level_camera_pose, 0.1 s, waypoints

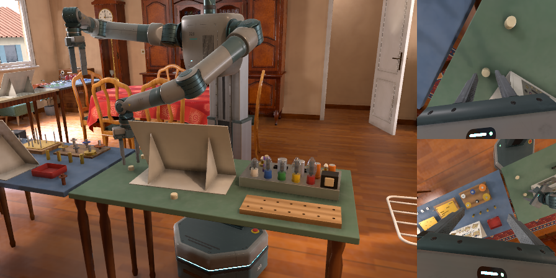R -633 158 1682, 0 100 0, 64 0 -77, 128. L -371 550 1474, 1 100 0, 92 -1 39, 52. Base. Camera 1394, -1 29 96, 100 2 0
R342539670500600500564500423128 L407637618501600500592499539052 B500500500

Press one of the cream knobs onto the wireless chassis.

R342540670 L407638619500600500592499538052
